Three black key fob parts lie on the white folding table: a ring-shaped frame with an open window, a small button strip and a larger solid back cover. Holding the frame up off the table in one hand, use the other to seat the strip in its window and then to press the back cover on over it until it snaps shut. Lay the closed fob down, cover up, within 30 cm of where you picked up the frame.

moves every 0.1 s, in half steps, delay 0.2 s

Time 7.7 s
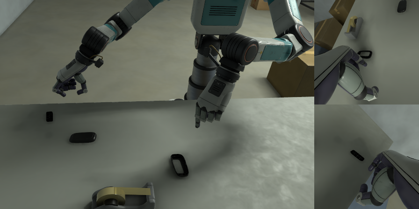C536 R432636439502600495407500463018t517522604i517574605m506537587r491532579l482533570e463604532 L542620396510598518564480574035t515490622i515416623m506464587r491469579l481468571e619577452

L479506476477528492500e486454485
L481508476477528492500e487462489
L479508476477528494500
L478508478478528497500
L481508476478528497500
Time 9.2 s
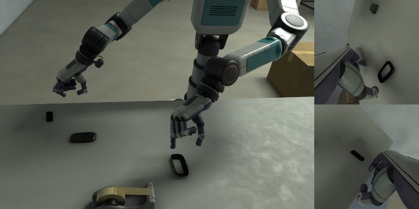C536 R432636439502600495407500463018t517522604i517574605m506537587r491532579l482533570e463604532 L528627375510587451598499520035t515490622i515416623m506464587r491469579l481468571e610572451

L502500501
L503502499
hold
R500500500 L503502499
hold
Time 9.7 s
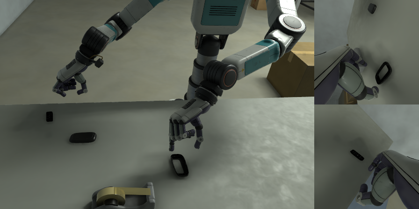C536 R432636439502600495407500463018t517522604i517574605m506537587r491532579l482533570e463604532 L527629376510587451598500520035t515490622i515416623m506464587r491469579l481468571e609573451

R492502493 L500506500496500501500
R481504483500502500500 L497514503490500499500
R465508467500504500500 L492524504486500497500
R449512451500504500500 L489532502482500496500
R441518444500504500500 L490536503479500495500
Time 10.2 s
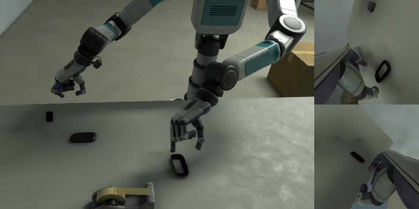C536 R430636437502600495407500463018t517522604i517574605m506537587r491532579l482533570e462604530 L528630375511585448598500520035t515490622i515416623m506464587r491469579l481468571e610574452

R439524443500506500500 L490538503476502496500
R456534457e492488451 L493538502480502497500
R480542478e500498477 L496538501486500497500
R496540494e506506494 L499530502
R500530500e506506500 L501522503496500499500
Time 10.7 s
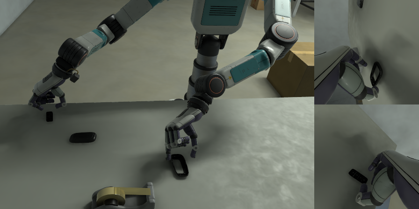C536 R416642423502600496406501467018t517522604i517574605m506537587r491532579l482533570e459601514 L526639375513573433598500520035t515490622i515416623m506464587r491469579l481468571e608582456

R502516501 L502514501498500499500
R502508501
hold
hold
Rt501502500i500499501 Lt502498500i500501500
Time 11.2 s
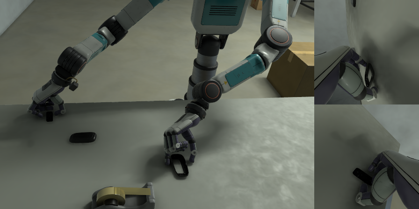C536 R415647422501600495406500467018t516522604i517574604m506537587r491532579l482533570e460602513 L525643376514571431598500520035t513490622i515416623m506464587r491469579l481468571e606585458

Rt501505500i500496501 Lt502495500i500504500
Li500504500
Ri500496501 Li500505500
Ri500496500 Li500505500
Rt500502500i501495500 Lt502497500i500506500
Rt500502500 Lt502497500i500505500
Rt500503500i500496500 Lt502496500i500505500
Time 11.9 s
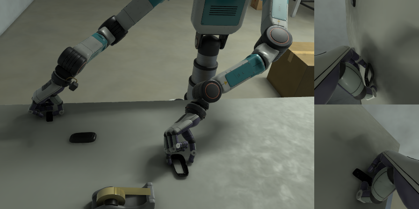C536 R415647422501600495406499467011t517527604i517570605m506537587r491532579l482533570e460602513 L526644376514571431598500520029t513487622i515422623m506464587r491469579l481468571e606585458

Ri500496500 Lt502496500i500505500
Rt500503500i500496500 Lt502496500i500505500
Rt500503500i500496500 Lt502496500i500506500
Rt500499499i500499500 Lt502499500i500502500r500500499
Rt500501499i500498499m500499499r500499498l500500499 Lt502494499i501506499m500500499r500500498l501500499
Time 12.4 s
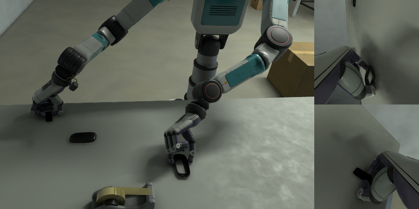C536 R415647422501600495406500467004t517531604i518563604m506537587r491532579l482533570e460602513 L526643376514571431598500520022t513484622i515429623m506464587r491469579l481468571e606585458

Rt501502498i501497498m500498496r500499496l501499497 Lt503489498i502511498m500502496r500501496l502501496
Rt501504499i501496499l501499496 Lt503486498i502512498r500501496
Rm500498496r500499496l501499496 Lm500502496r500501496l502501496
Rt500503499m500498496r500499496l501499496 Li501512498m500502496r500501496l502501496
Rm501499496r500499496l501500497 Lm500502496r500501496l501501496
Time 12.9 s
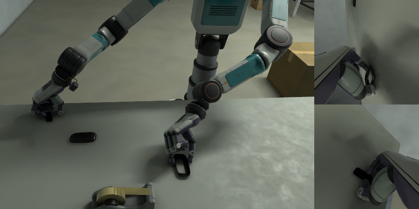C536 R415647422501600495406500467002t518531603i519562604m506535584r491531576l482532567e460602513 L526643376514571431598500520020t513483622i515431623m506465584r491469576l483469567e606585458

Rr500499496 Lm500501496r500501496l501501496
Rm500500497r500500496 L498502499m500501496r500501496l501500497
Rt500504499i500496499 L498496499m500501496r500501496l501500497
Rt500504498i501495498m500500497r500500497l501500499 L498484499m500501496r500501496l500500498
Rt500505498i501494498m500499497r500500496l501500498 L501472498t501491498i501508499m500501496r500501496l500500498e516478484
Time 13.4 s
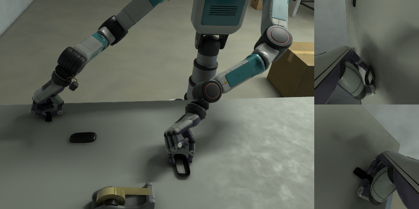C536 R415647422501600495406500467000t518532604i519561604m507533579r491529571l483531563e460602513 L526643376514571431598500520018t513483622i515431623m507467578r492471571l484470561e606585458

R501508503t500505497m500499496l501500498 L502464501500502500500t500494499i501505500m500500497r500500497l500499500
R501500503t500506497i501493497m500499496r500500496l501500498 L508462507501512498500m500499500r500499498l500499502
R501488503 L516464514499522496500t500495499i501507499m500499502r500499499l500499503
R500472500m500500497r500500496l501500498 L523478519498530495500t500494499r500499500l500500503e558472484
R507460498500498500500 L526494522498534495500t500492499i501508499m500500501r500499499e557478488
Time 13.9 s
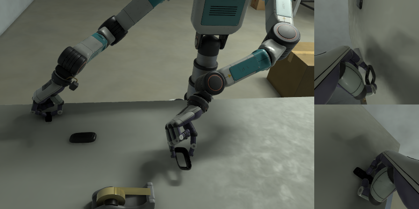C536 R415647422502600495406500467000t518533604i519561604m507532573r492529567l483531559e460602513 L526635376512571430599499516018t514483622i515430623m507468573r492472567l483469558e611580454

R534456493501488503500 L526500524498536495500t500490499i501509499m500500499r500500497l501500500
R564460486502478505500 L526500524498536495500t500489498i501510498m500500497l501500499
R582470482504470508500 L528500522498536495500t501489498i501512498m500500496r500500496l501500498
R589484482504466508500e495492509 L529502521498534495500t501487498i501513498e527434484
R582492482502468507500e494492506 L526502517497530497500i502513498m500500498e525460494
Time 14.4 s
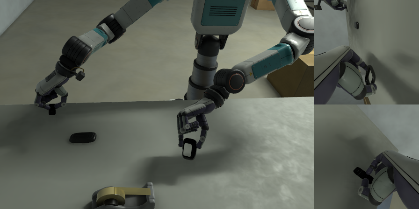C536 R423637420500600496409498459000t519534604i519561605m507532571r492529565l483531557e458601514 L532632382493568427599494485018t513483622i515431623m507467574r492471567l483469559e626572450

R575492484502472507500 L522500516497526497500t501489498i502511498l501500500e531496502
R577494484502472507500 L522500516497528497500t501492499i501507499m500500499e538528511
R585492481502468507500 L523500519497532497500t501494499i501505499m500500501l501500502
R594490480499464508500 L526500522495536496500t501493499i501507499m500500503r499500500
R596488480499464508500 L526500522495536496500t501492499i501509499
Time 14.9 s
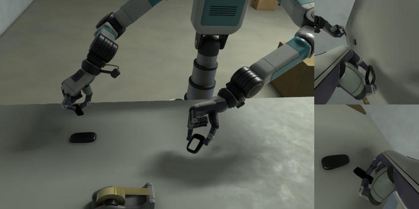C536 R445633415493600498425493434000t519534604i519561605m507532571r492529565l483531557e458600515 L538632387475567430590490458019t513483622i515431623m507467571r492471565l483469557e634566450

R596490480499464508500 L527502520494536498500t501491498i501510498m500500501r499500499
R596490480499464510500 L528502518494536498500t501492499i501509499m500500499
R598490481497464509500 L527502520494536498500t501490498i501510498r500500498
R598490481497464508500e504498470 L527500520492536499500t501494499i500506499l500500501
R596490480497464508500 L525500519494536500500t501493499i500507499m500500501r500500499l500500502
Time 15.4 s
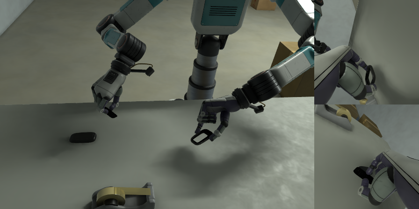C536 R471630410484599494453487413000t519534604i519561605m507532571r492529565l483531557e459601510 L545631393454565439570485431019t514483622i516431623m507467573r492471566l483470558e642577455

R593490481495462507500 L525500519494536498500t501494499i500505499m500500502r500499500e504494499
R595490482495462507500 L525502519494536498500t501493499i501507499m500500503r500500501l501499503e504490499
R595490482495464507500 L526500517494534500500t500493499e503492497
R598490481494464506500 L524500517494532500500t500494499i501506499
R595490482494464506500 L521500514496526501500m500500501r499500500l501500502
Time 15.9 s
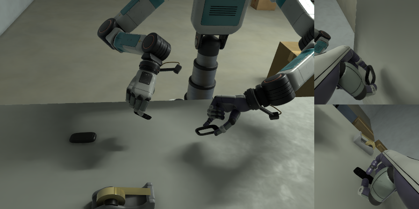C536 R498626404480597484487481403000t519534604i519561605m507532571r492529565l483531557e462602502 L552631399436562454543480412019t514483622i515431623m507467574r492471567l482469560e643578456

R588492484494468506500 L515502512497520501500
R577500491494476504500 L510504508498514499500
R561506496496484501500 L505502504498508499500
R540508499498492499500
R523508502
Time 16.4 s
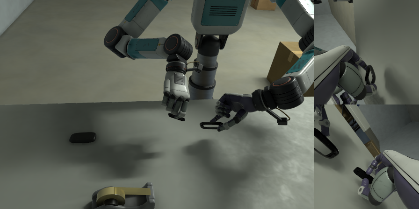C536 R523624399480594473518476405000t519534604i519561605m507532571r492529565l483531557e470607492 L556630403426559468522476405019t514483622i516431623m507467576r492471568l483469561e643578456

hold
R502504501
hold
hold
hold
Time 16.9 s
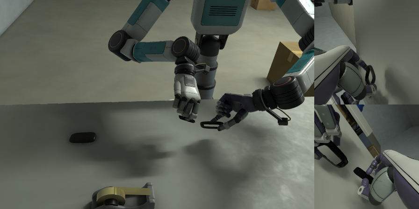C536 R529625399481594471521476405000t519534604i519561605m507532571r492529565l483531557e474609490 L556630404426559468521476405019t514483622i516431623m507467576r492471568l483469561e643578455

hold
R499504502 L500504500
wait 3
R515506505499500497500
R533510507498498495500
R553514512494496492500
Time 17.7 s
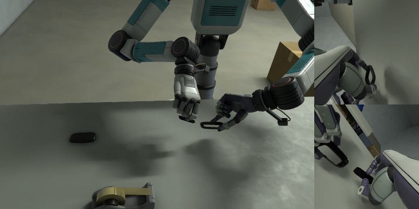C536 R529625399481594471521475405000t519534604i519561605m507532571r492529565l483531557e474609491 L557631404426559468521476405019t514483622i516431623m507467576r492471568l483469561e643578455

R565518514493496491500t500504498m500500499r500500498
R568520513493496491500
R562518511494498492500e536518500
R544514507498498495500e525512496
R525512502
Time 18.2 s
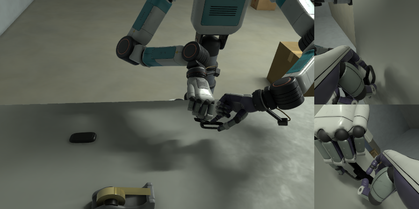C536 R543629402489594467522469407000t519534604i519561605m507532570r492529564l483531557e482615493 L557631404426559468521476405019t514483622i516431623m507467576r492471568l483469561e643578455

R511512499
R504508499
hold
R500504500
hold
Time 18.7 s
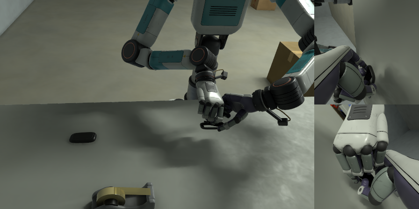C536 R550632403491593465522468408000t519534604i519561605m507532570r492529564l483531557e487618492 L557631404426559468521476405019t514483622i516431623m507467576r492471568l483469561e643578455

hold
R500502500
R502502501
hold
hold
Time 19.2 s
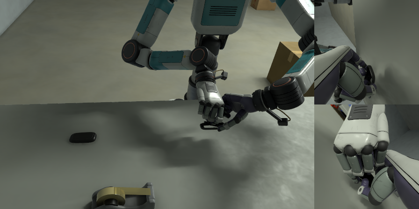C536 R550632403491593466522468408000t519534604i519561605m507532570r492529564l483531557e487618492 L557631403426559468521476405019t514483622i516431623m507467576r492471568l483469561e643578455

R500502500
hold
Rt500503499i501494497
Rt500501499i500498499r500500499
Rt500499500i500501500r500499500l500500499
Rr499500500l499500500
Rt500498500i500501500r500501500l500500501
Ri500501500r500501500l501500501
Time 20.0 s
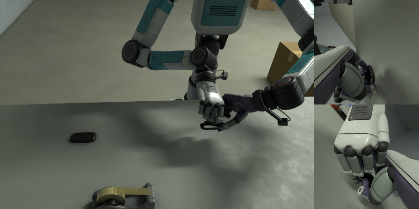C536 R550632403491593465522468408000t519533604i519562605m507532570r492529564l483531556e487618492 L557631403426559468521476405019t514483622i516431623m507467576r492471568l483469561e643578455

Rt500496501i499503501l501500500
Rt499492502i499507501m500500505r500500503l500500502
Rt498491500m500501510r500499506l500499506
Rt498493500i499504500m500502511r499500506l500500506
Rt499499499m500503510r499500506l500501509
